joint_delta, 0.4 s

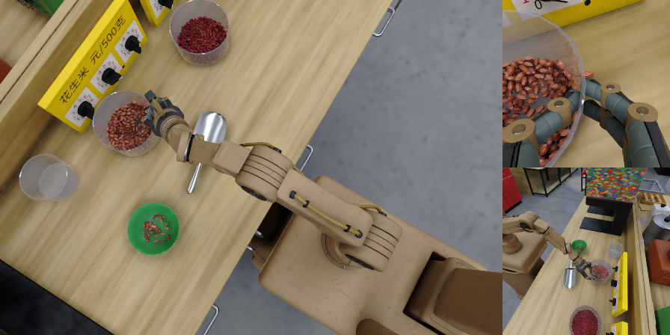R joints -2 61 79 70 -22 47, 599 -42 927, 73 -26 -63, -34 -94 0, 0, tips 0 -9 122, 10 3 123, -10 2 123. Torso joints 485. Camera 236 118 1842, 9 -16 -98, -86 -51 0

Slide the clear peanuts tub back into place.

R500500500498500502524t500489500i500515500m500518500
